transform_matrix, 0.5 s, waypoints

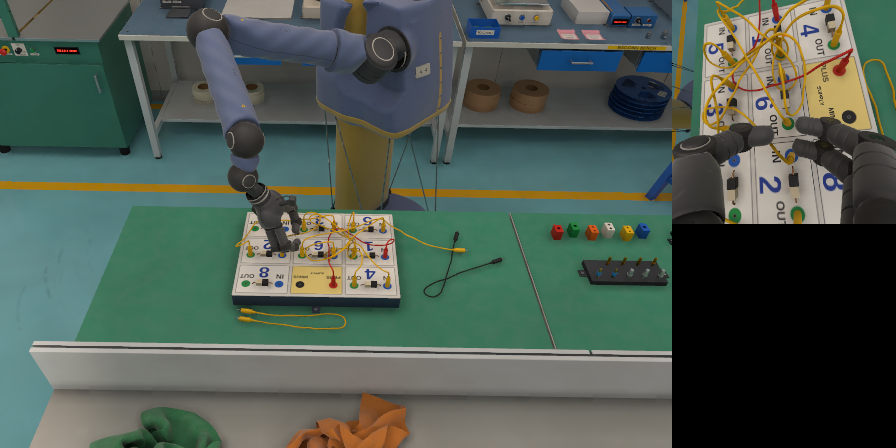R 335 -843 116, 29 38 -88, 57 -81 -16, 22, tips 0 -23 158, 15 22 160, -15 21 160. Base. Camera 1166 -1551 1194, -50 53 -68, 71 70 2
matrix: 0.771 0.569 0.286 0.335 0.456 -0.807 0.376 -0.843 0.445 -0.159 -0.881 0.116; gripper: 0.022; thumb: 0.000 -0.023 0.158; index: 0.015 0.022 0.160; middle: -0.015 0.021 0.160
base: 0.000 0.000 0.000

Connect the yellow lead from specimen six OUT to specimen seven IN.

matrix: 0.393 0.874 0.286 0.396 0.800 -0.478 0.363 -0.764 0.454 0.087 -0.887 0.163; gripper: 0.023; index: 0.015 0.023 0.160
base: 0.000 0.000 0.001
